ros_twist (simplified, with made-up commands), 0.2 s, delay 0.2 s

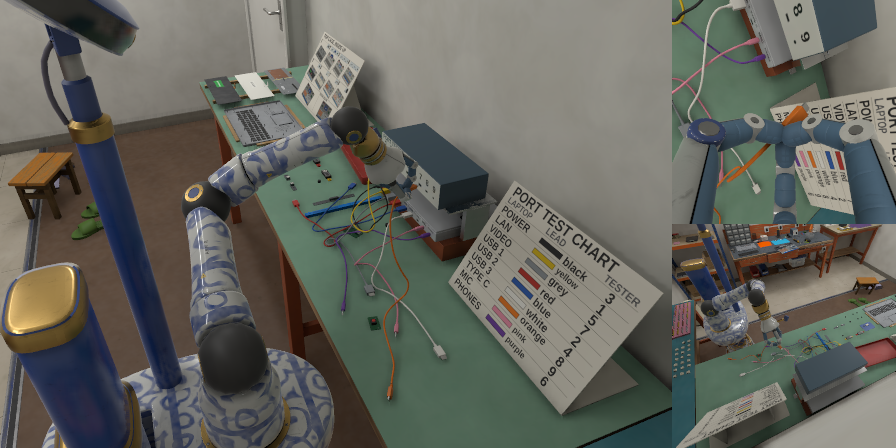R 527 322 1067, 59 13 -80, 58 -75 31, 0, tips 0 -8 134, 5 3 132, -7 6 134. Base. Camera 28 -630 1722, 27 78 -57, 94 -34 -3

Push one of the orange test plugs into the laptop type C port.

twist: {linear: {x: 0.014, y: 0.160, z: -0.155}, angular: {x: 0.00, y: -0.06, z: -0.36}}
gripper: {position: 0.019}
thumb: {thumb_x: 0.000, thumb_y: 0.000, thumb_z: 0.000}
index: {index_x: 0.000, index_y: 0.000, index_z: 0.000}
middle: {middle_x: 0.000, middle_y: 0.000, middle_z: 0.000}
cmd_vel: {linear: {x: 0.000, y: 0.000}, angular: {z: 0.00}}
